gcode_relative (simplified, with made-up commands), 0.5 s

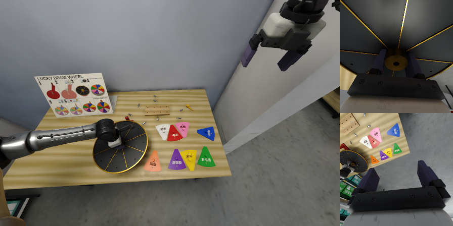R 582 -202 546, 0 0 -100, 0 -100 0, 94. L 392 331 106, 0 0 -100, -83 -56 0, 47. Base. Head 11 56. Camera 229 13 737, 55 10 -83, 18 -98 0

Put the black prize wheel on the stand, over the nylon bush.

T2 G91 G1 X-0.6 Y0.0 Z-8.7 A0.0 B0.0 C0.0 S37.1
